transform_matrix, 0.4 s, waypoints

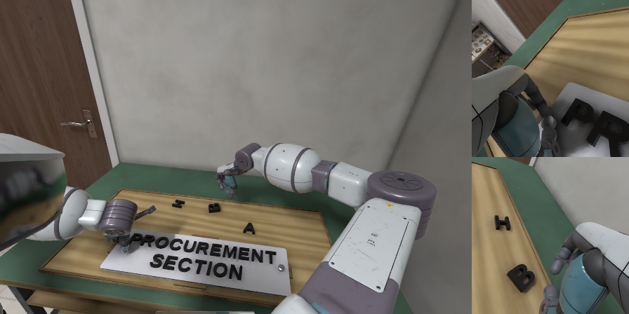R 800 -199 120, 0 1 -100, 82 57 0, 9, tips 24 37 134, 26 79 136, 9 54 93. L 581 175 23, 0 0 -100, -61 -79 0, 6, tips 23 -39 133, 26 -76 135, 9 -56 78. Base. Camera 28 -204 689, 89 -4 -46, -2 -100 5
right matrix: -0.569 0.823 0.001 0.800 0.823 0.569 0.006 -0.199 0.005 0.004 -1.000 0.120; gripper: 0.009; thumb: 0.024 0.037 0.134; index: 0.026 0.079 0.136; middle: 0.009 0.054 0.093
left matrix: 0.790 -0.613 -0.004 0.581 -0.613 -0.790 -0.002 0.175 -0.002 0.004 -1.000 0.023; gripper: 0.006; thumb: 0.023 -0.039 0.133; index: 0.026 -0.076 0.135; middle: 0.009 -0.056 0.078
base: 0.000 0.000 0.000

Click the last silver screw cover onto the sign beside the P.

right matrix: -0.569 0.823 0.001 0.799 0.823 0.568 0.006 -0.199 0.005 0.004 -1.000 0.120; thumb: 0.023 0.037 0.134; middle: 0.009 0.055 0.092
left matrix: 0.790 -0.613 -0.004 0.581 -0.613 -0.790 -0.002 0.175 -0.002 0.004 -1.000 0.022; gripper: 0.000; thumb: 0.026 -0.055 0.127; index: 0.029 -0.061 0.128
